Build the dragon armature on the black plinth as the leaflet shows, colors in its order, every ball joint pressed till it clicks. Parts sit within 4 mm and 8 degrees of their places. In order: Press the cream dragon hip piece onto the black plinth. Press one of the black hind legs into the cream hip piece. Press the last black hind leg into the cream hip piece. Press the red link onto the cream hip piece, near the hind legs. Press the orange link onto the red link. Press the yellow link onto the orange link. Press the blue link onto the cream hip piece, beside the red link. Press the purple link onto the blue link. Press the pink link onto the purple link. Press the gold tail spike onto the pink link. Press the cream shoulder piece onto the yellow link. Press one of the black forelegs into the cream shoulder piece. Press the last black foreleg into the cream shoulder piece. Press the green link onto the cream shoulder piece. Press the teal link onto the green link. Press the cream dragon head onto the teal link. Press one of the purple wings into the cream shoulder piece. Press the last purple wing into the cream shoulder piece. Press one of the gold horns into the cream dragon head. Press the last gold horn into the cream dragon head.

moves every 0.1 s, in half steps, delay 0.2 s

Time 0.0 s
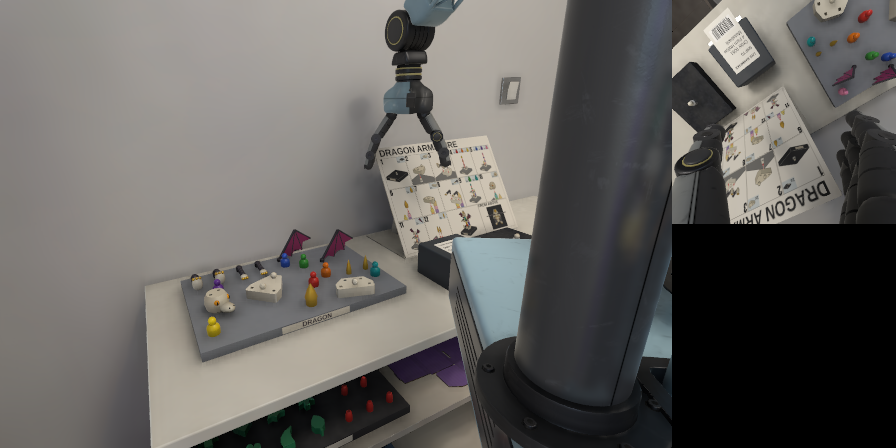C520 R541538473500600500401500517152t500408676i530590678m500590678r470590678e590413385

hold
Ri500503499r500503499
Ri500513494r500513494
Ri500520490r500520490
Ri500527483r500527483
Ri500521485r500521485
Ri500513490r500513490
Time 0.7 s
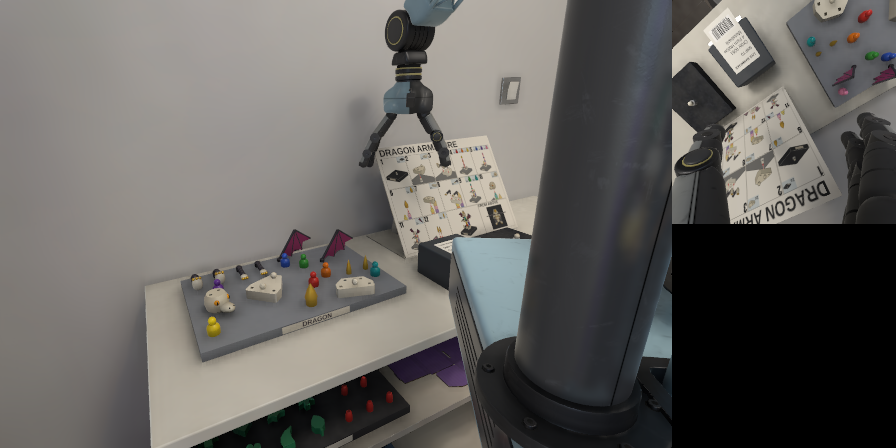C520 R541538473500600500401500517152t500407676i530611668m500590678r470611668e590413385

Ri500507494r500507494
hold
hold
R489496493500506500500t500504500m500497500
R475490481500514500500t500507500m500493500
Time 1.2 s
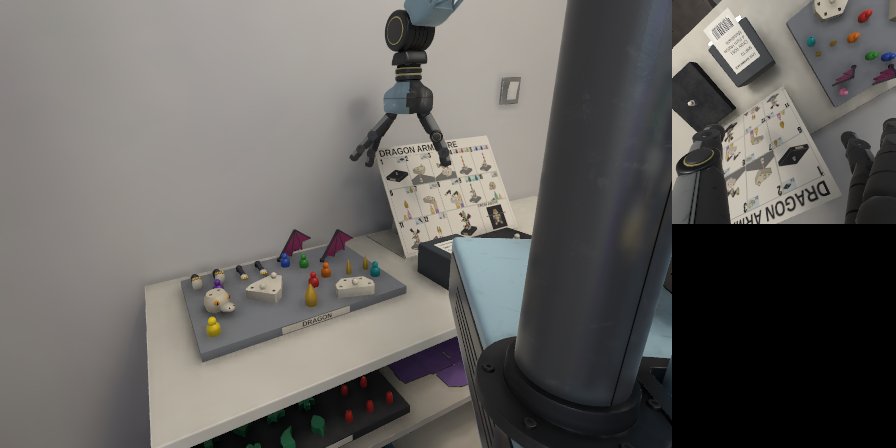C520 R541538473500600500401500517152t500407676i530624657m500590678r470624657e590413385

R452490466500532500500t500510500m500490500
R438498454500552500500t500510499m500490499
R430510450500564500500t500509499m500490499
R431516452500568500500t500508500m500490500
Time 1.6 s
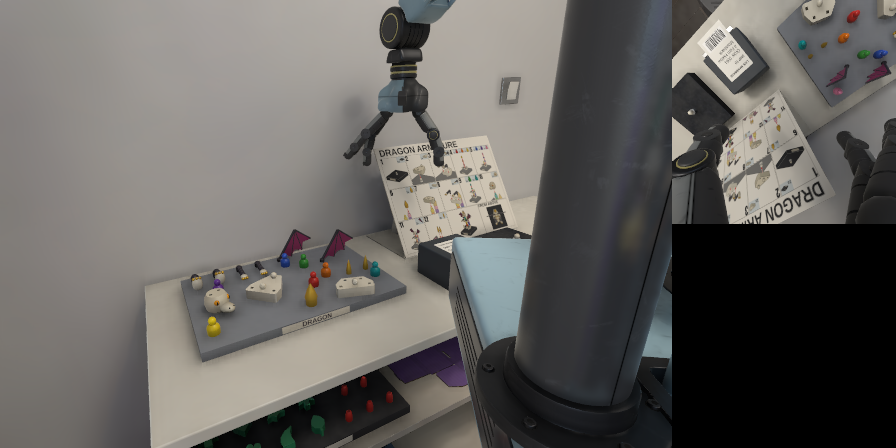C520 R535537469500600500405500531141t500416676i530625657m500581679r470625657e584410381

R436516454500568500500t500507500m500490500
R441518457500568500500t500506500m500490500
R441518459500568500500t500507500m500489500
R444518460500568500500t500507500m500489500
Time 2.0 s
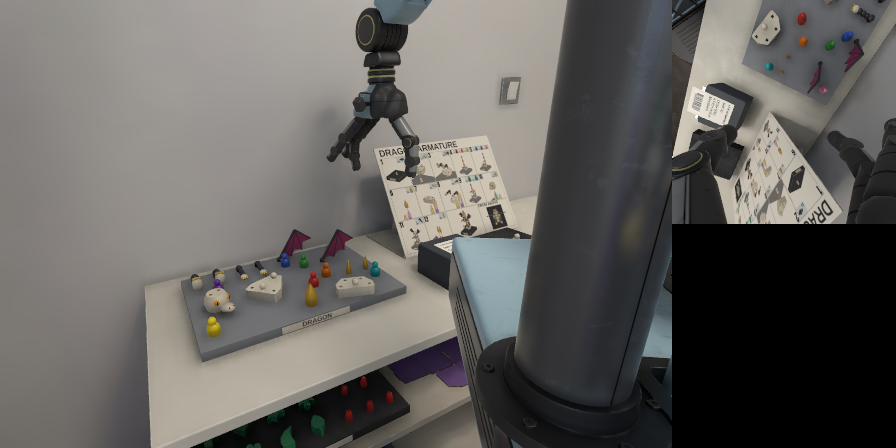C520 R522540459500600500430500572118t500426676i530625657m500568678r470625657e574408377

R444516460500568500500t500508499m500489500
R446518461500568500500t500509500m500495500
R447518463500568500500t500509500m500496500
R447520463501568502500t500509500
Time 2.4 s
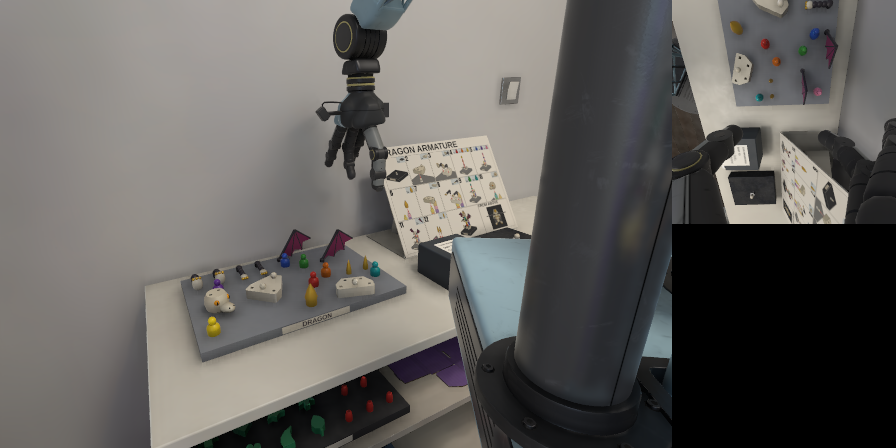C520 R510544451500600500471500596097t500434676i530625657m500555678r470625657e564407374

R446520461501568502500t500505500m500499500
R448518461500570500500t500506500i500497503m500484499r500497503
R449518463500570500500t500498500i500500501m500499500r500500501
R450520464500568500500t500501500
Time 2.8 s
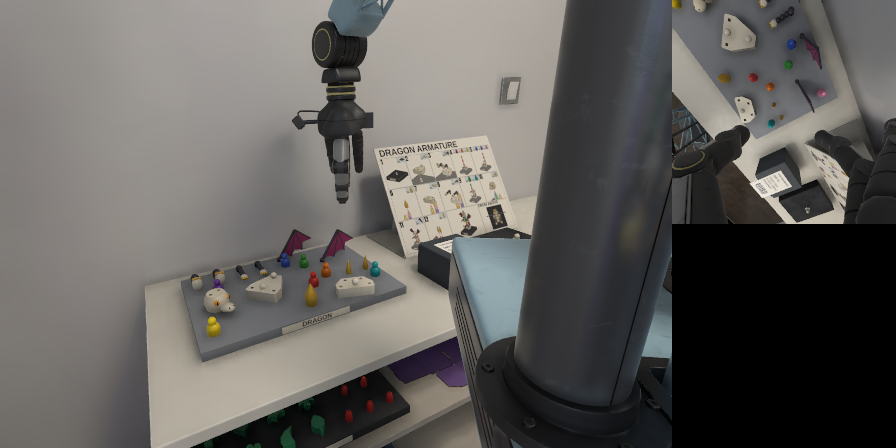C520 R500548443500600500519500598087t500442676i530625657m500552678r470625657e555408370

R450520464500568500500t500502500m500503500
R447520463502568499500t500504500i500501499m500503500r500501499
R445520462502568499500
R446522459500568500500i500502498r500502498
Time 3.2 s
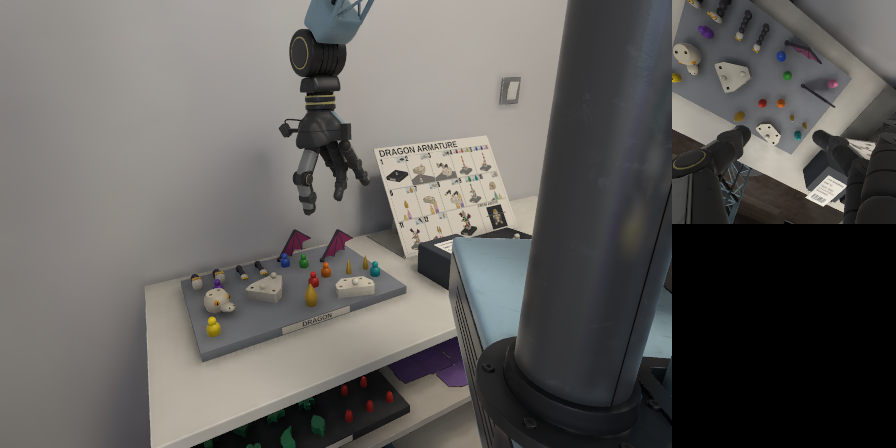C520 R490552436500600500563500577082t500444676i530623658m500549678r470623658e545409366

R446524461501568502500
R444526460501568502500
R441524457500568500500
R438526456500568500500
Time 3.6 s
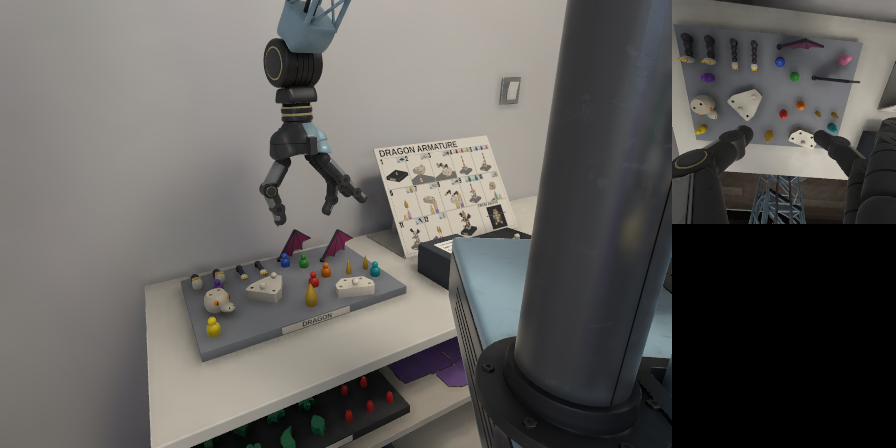C520 R479556428500600500592500539082t500446676i530623659m500551678r470623659e534411361

R438528456500566500500
R436530456500564500500
R445526462500552500500
R458524470502534499500
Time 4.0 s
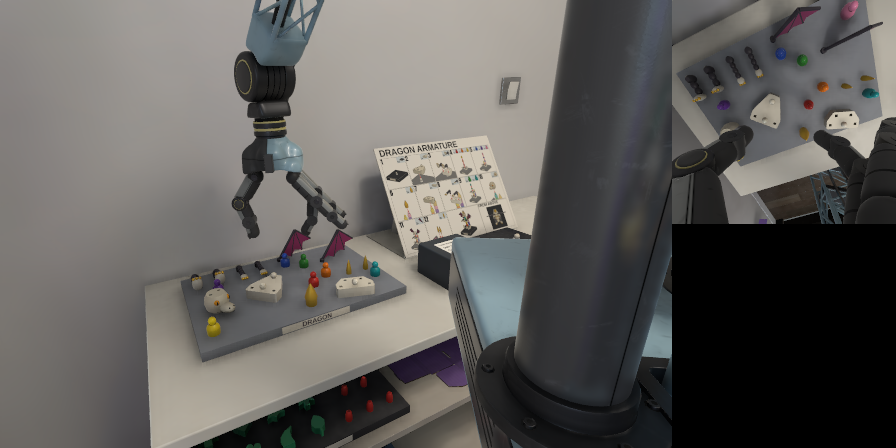C520 R467562418500600500600500493082t500446676i530623659m500551678r470623659e522415355

R477516483503518501500
R491508492
hold
hold
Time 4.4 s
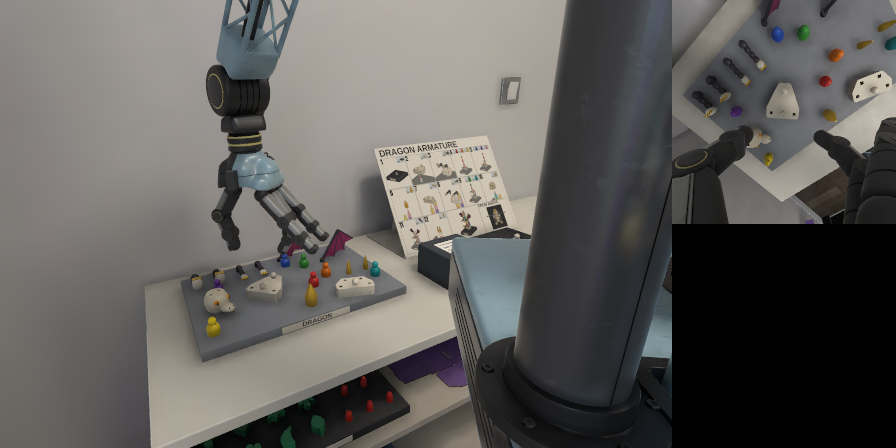C520 R459566413500600501596500471082t500446676i530623659m500551678r470623659e516417352

hold
R503518501
R504538501
R504558501e484526527
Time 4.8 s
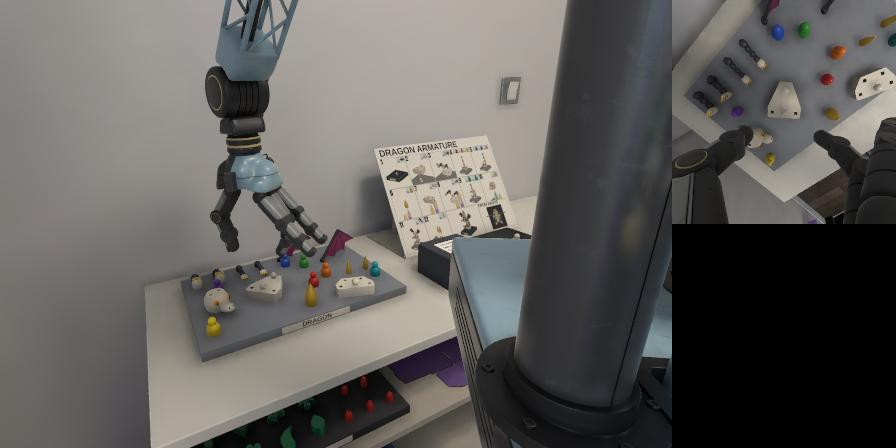C520 R459567413500600501596500471082t500446676i530623659m500551678r470623659e516417353

R502562499
R502554499
R500540500
R500520500500500500500
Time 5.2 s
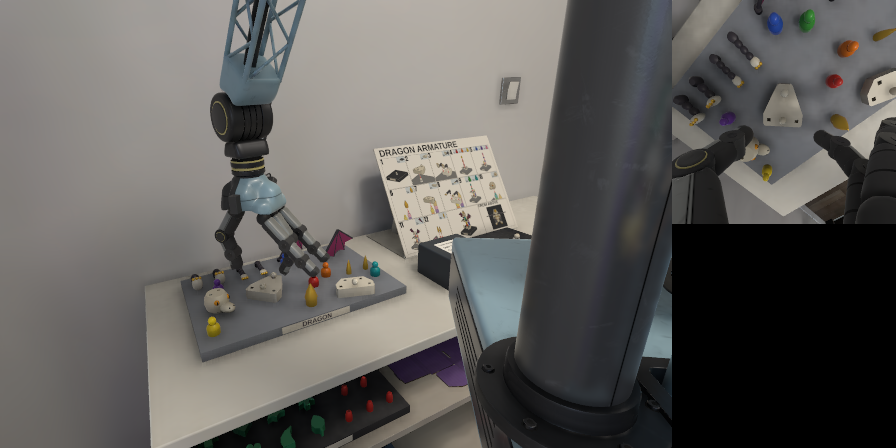C520 R460579413500600500596500471082t500446676i530623659m500551678r470623659e512423357

hold
hold
hold
hold
R503514501500502500500
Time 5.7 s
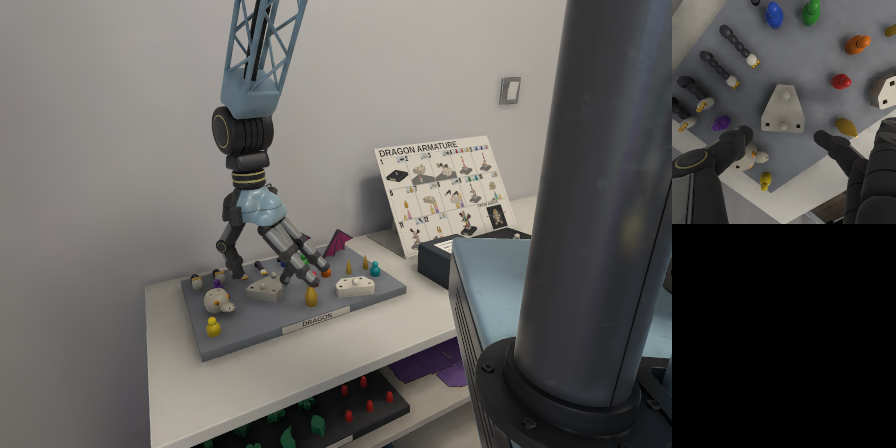C520 R460581413500600500596500471082t500446676i530623659m500551678r470623659e511424358

R503528503
R501538504
R499534503t500501500i500502498m500498500r500502498
R500526500t500505500m500495500
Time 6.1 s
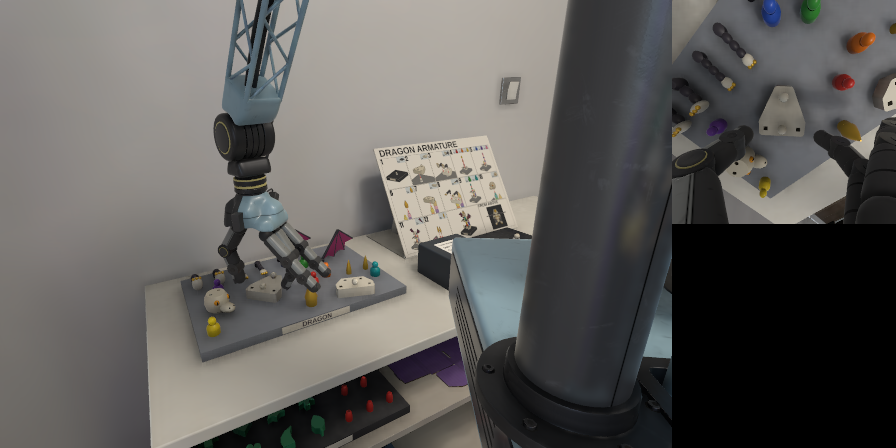C520 R460586414500600500595500470082t500446676i530623659m500551678r470623659e509427360

R502520499
R500512500t500505499m500495497
R501508497t500505496m500495494
Rt500505494m500495492
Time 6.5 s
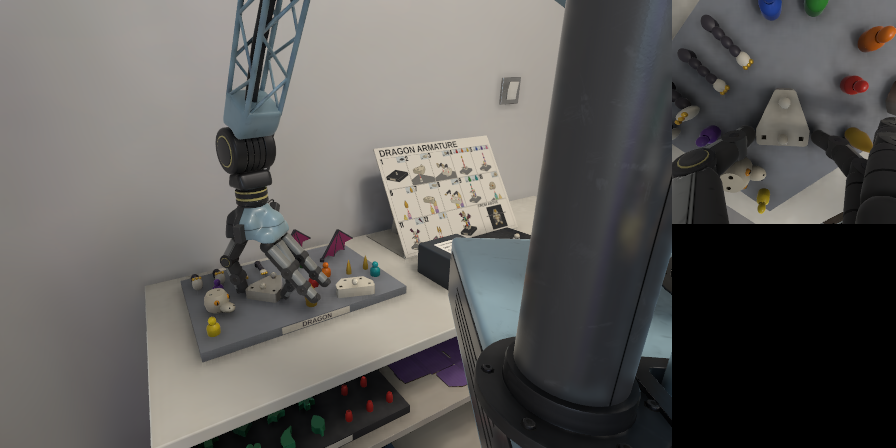C520 R460591414500600500595500470072t500450676i530622660m500546677r470622660e507430362

Rt500503496m500497495
Rt500511500i500501499m500483499r500501499
Rt500524498i500498502m500466494r500498502
Rt500534493i500494505m500453485r500494505
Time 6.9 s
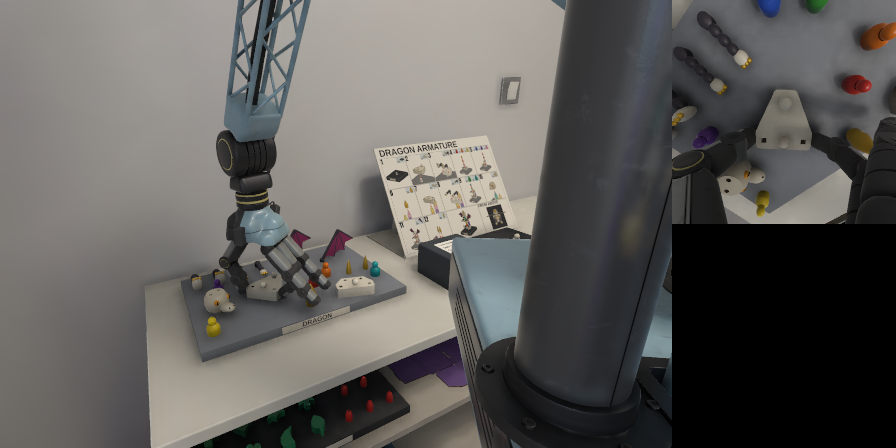C520 R460591414500600500595500470066t500454672i530621660m500543671r470622660e507430362

R500498500i500492506m500454483r500492506
R500496500t500534489i500491506m500454481r500492506
R500492500i500493505r500493505
Ri500492505r500493505
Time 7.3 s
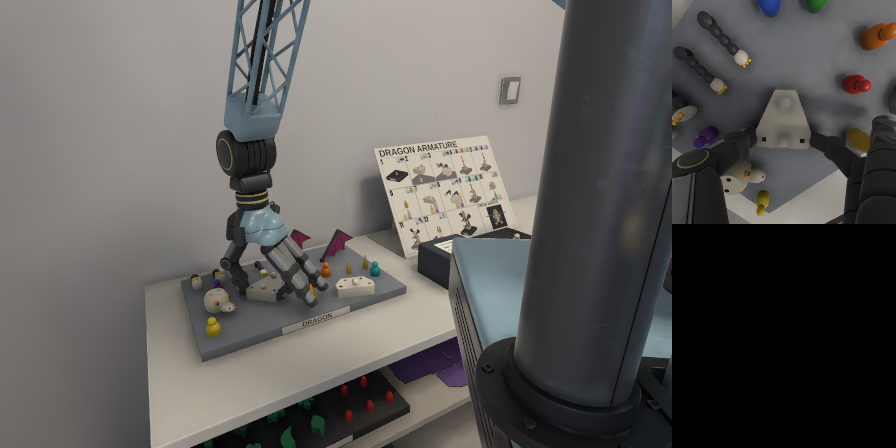C520 R460591414500600500595500470063t500455674i530612667m500541673r470613666e507430362

Ri500492505r500494504
hold
Ri500495503r500499500
Ri500496502r500499500
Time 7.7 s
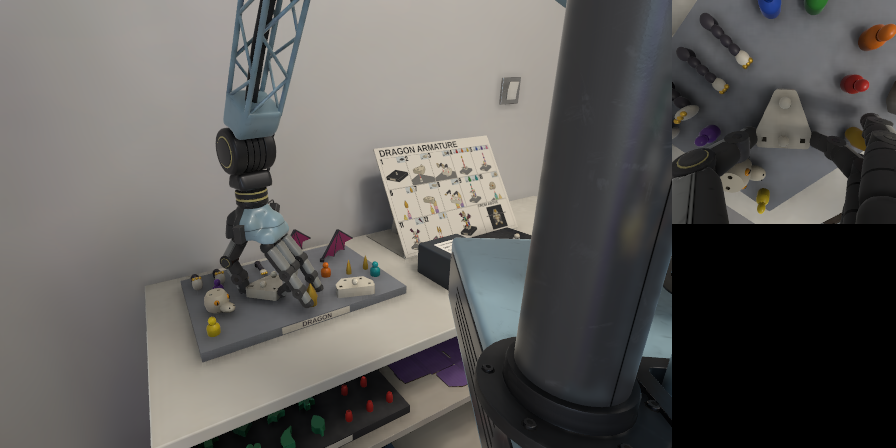C520 R460590414500600500595500470063t500455674i530603673m500541673r470606672e507429362

R500490500r500498501
R500474500i500498501r500495503
R514454504i500497501r500495503
R536436513500496500500
R567436521500492500500
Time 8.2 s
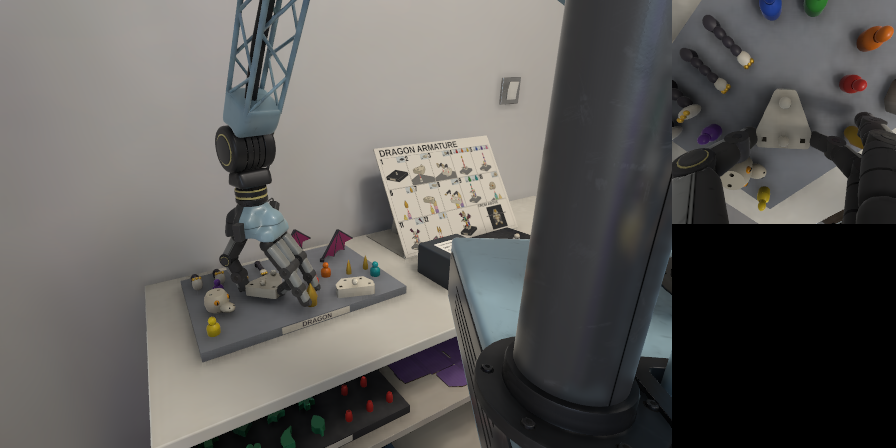C520 R460587414500600500595500470063t500455674i530600674m500541673r470602673e509427360

R589444531500488500500i500497501
R605460534500486500500
R610468536498486501500
R614474535497486499500
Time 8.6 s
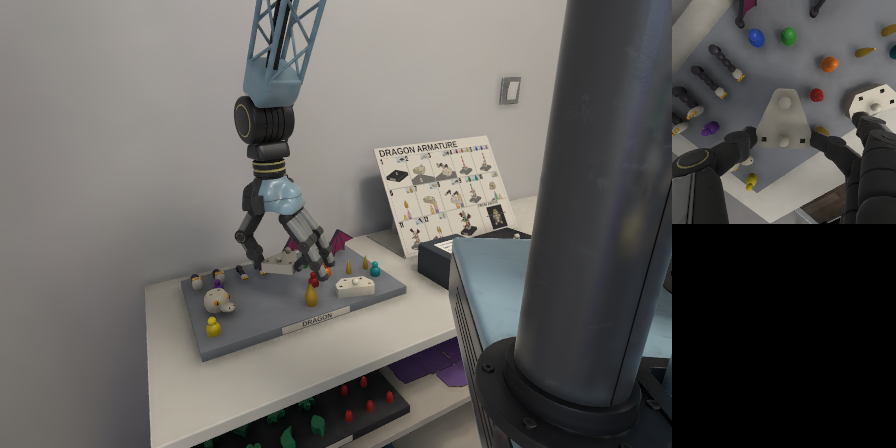C520 R474575418500600501597500476063t500455674i530596676m500541673r470600674e522417360

R614478537499484498500
R612482537499482498500e569476521
R614484537500482500500e571480522
R614486537500484500500e569482521
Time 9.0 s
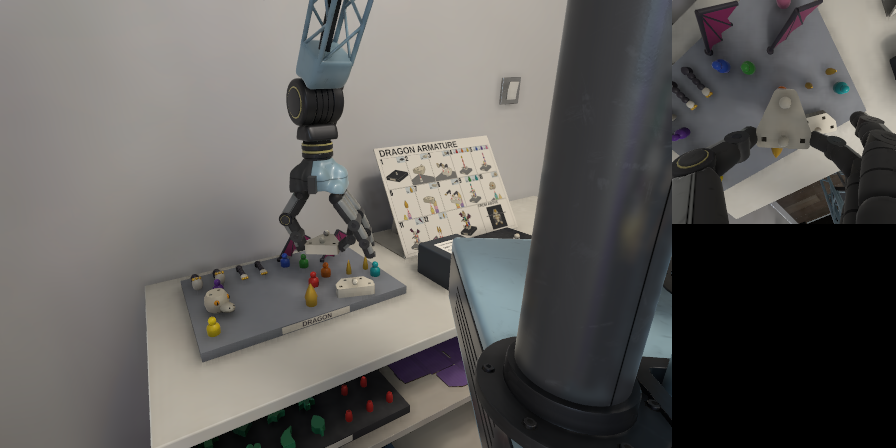C520 R496571426500600500599500487063t500455674i530595676m500541673r470600674e537411365

R614488535499484498500
R614490535499482498500
R614494537499482498500
R615492539500482500500
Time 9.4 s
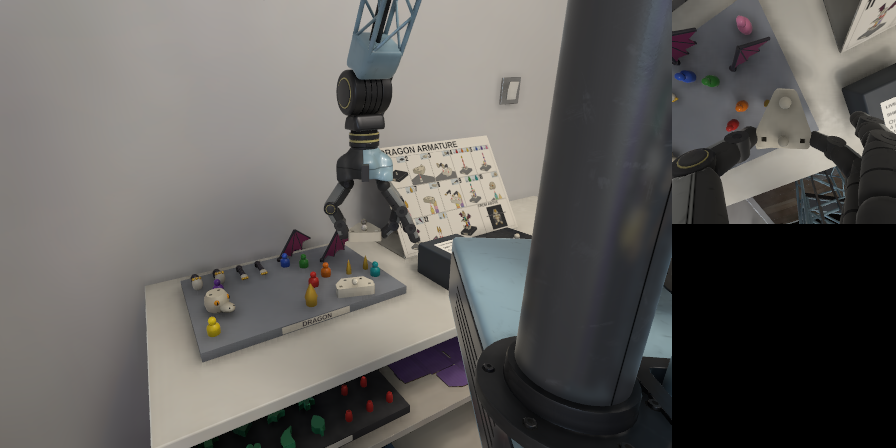C520 R519568434500600500600500499063t500455674i530595676m500541673r470600675e550408369

R614494537502482499500
R614496537502482499500
R614498537499482498500
R614500537499482498500
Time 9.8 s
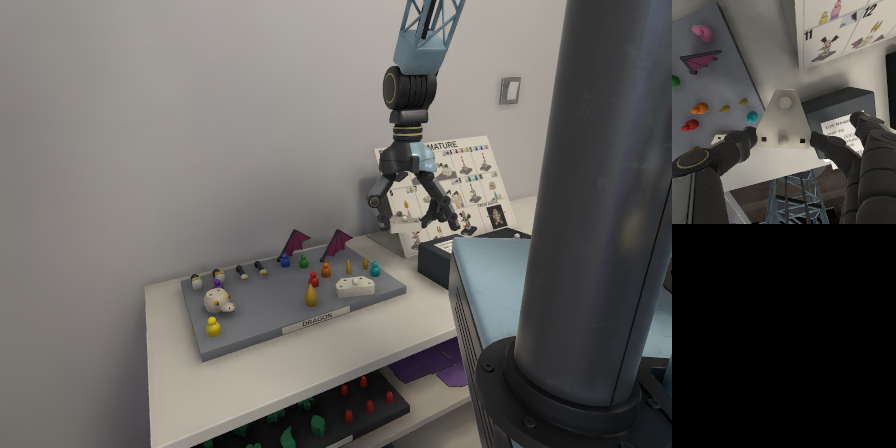C520 R541567442500600500599500512063t500455674i530595676m500541673r470600675e562407373

R616502536500482500500
R616502536500482500500
R614502537500482500500
R612508537501482497500
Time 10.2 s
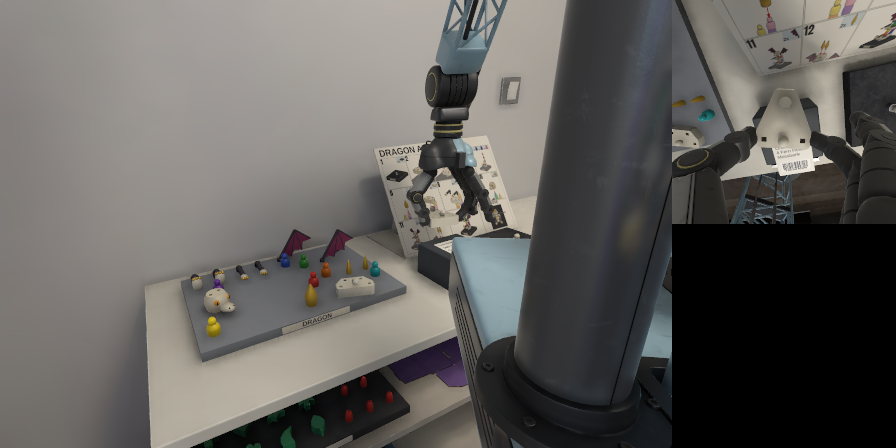C520 R564567450500600500597500525063t500455674i530595676m500541673r470600675e574409378

R614510537502484499500
R614514535500486500500e569522529
R614518537500486500500
R607526535502486499500
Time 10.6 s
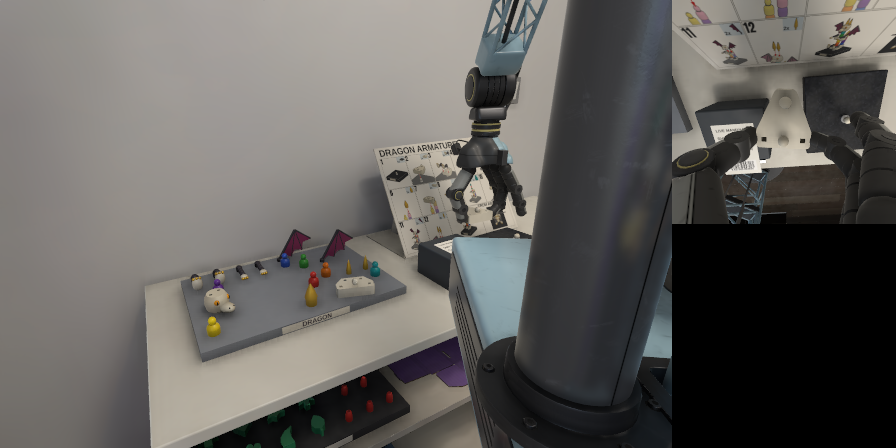C520 R587569458500600500593500537063t500455674i530595676m500541673r470600675e587412384

R598532532502488499500
R575536523502490499500
R548538515
R522528507
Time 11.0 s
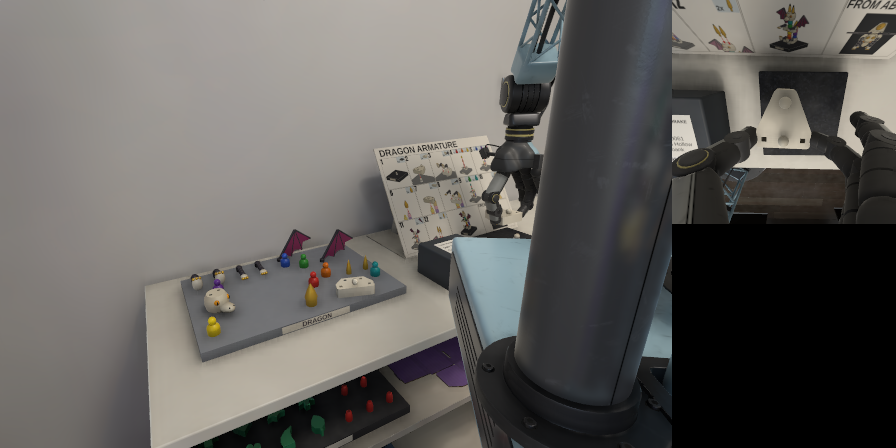C520 R608574465500600500589500545063t500455674i530595676m500541673r470600675e599419391

R507514502499498498500
R502502499
hold
hold
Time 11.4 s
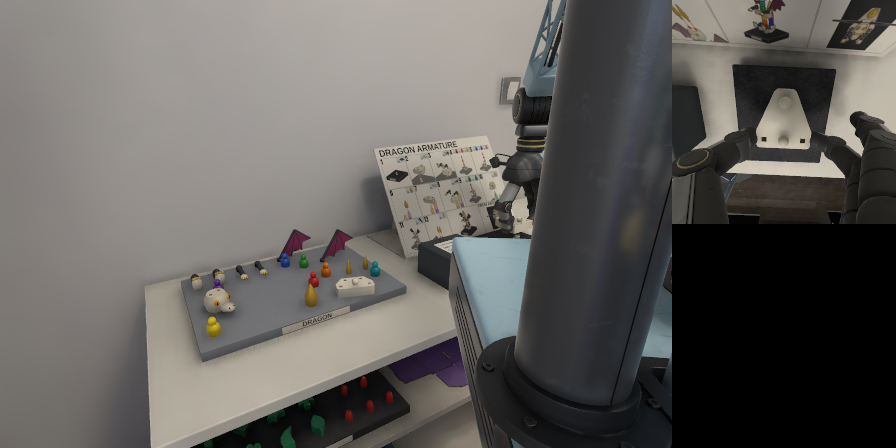C520 R612579466500600500588500547063t500455674i530595676m500541673r470600675e601421394

hold
R497504499503500501500
R495510498503500503500
R497516497
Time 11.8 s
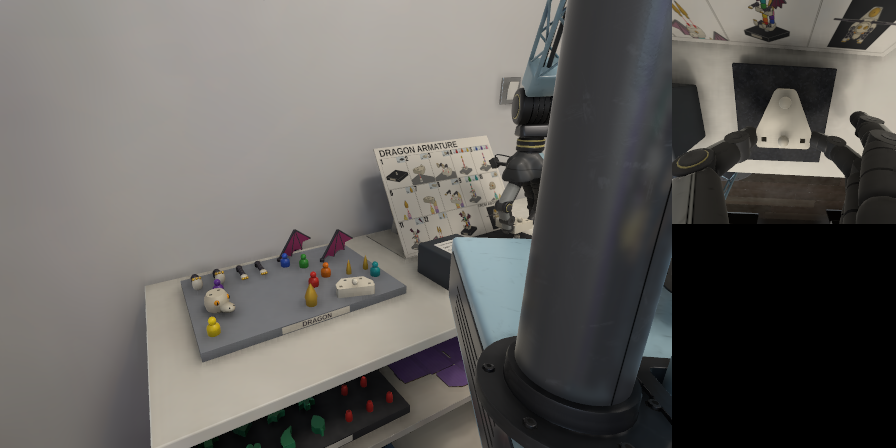C520 R612580466500600500588500548063t500455674i530595676m500541673r470600675e601421394

R499518498
R500518500
R500518500
R502518499
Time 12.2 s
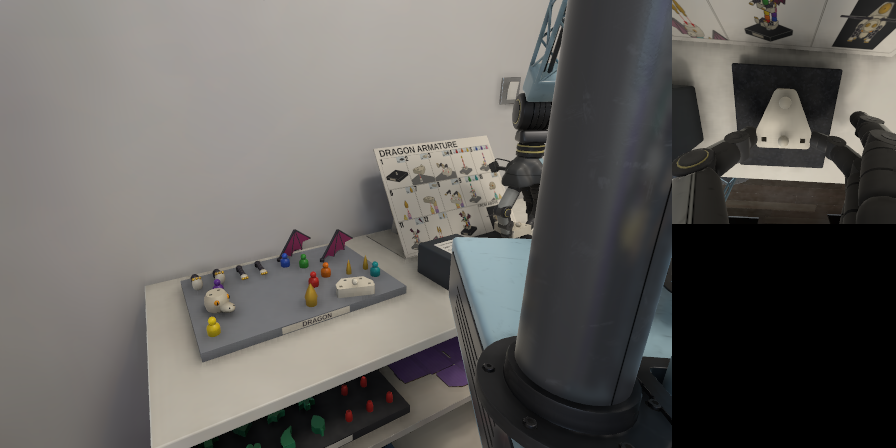C520 R612583466499600501588501548063t500455674i530595676m500541673r470600675e602423395

R499522498
R499522498
R500526500
R502526499
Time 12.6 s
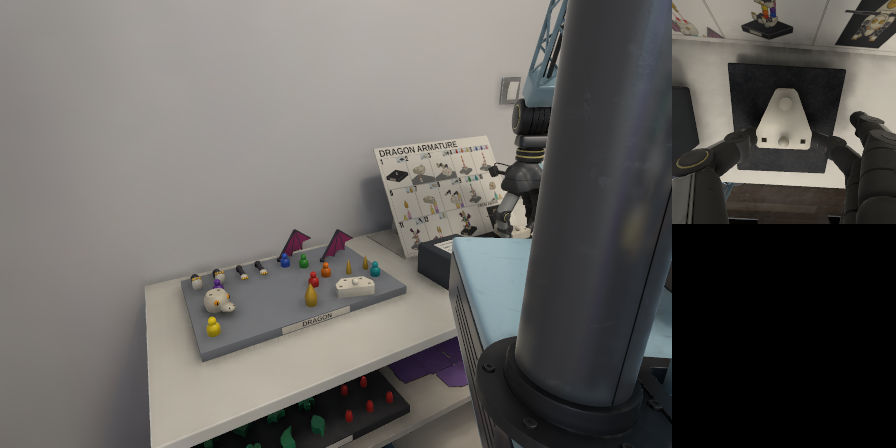C520 R612585466499600501588500548063t500456673i530595676m500542673r470600675e602424396

hold
hold
R499516498500502500500
R499508498t500525494m500465489
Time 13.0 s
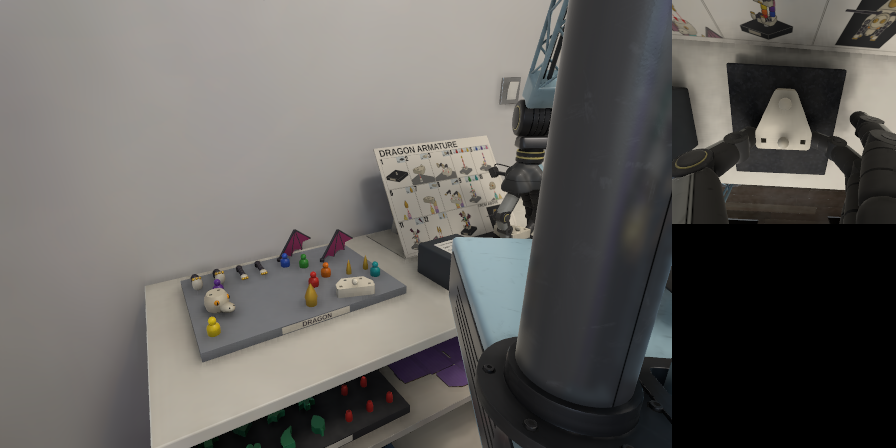C520 R612586466499600501588501548062t500455673i530595676m500541672r470600675e602425397

R499506498t500509499m500487498
R499504498t500500501m500499501
R499502498t500499502m500499502
R499500498t500499502m500499502
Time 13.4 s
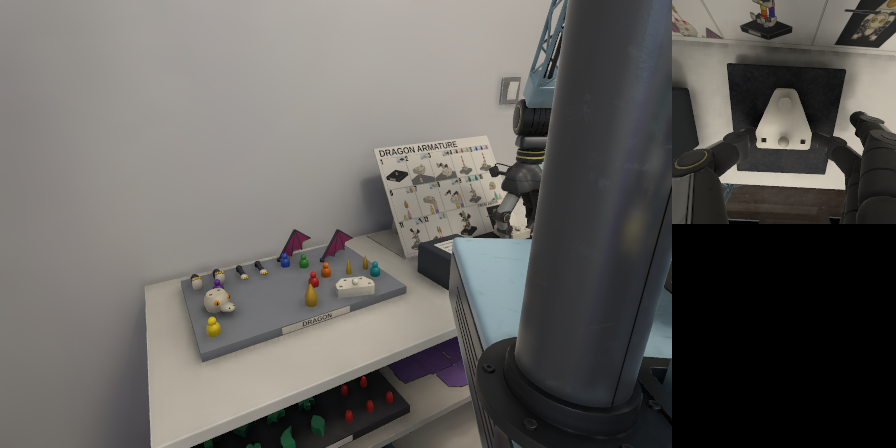C520 R612585466498600501588501547065t500454673i530595676m500543673r470600675e602424396

Rt500500502m500499503
Rt500498501m500501504
Rt500493501i500510495m500506504r500508495
Rt500491501i500519489m500511503r500514491
Rt500493500i500520488m500508500r500515490
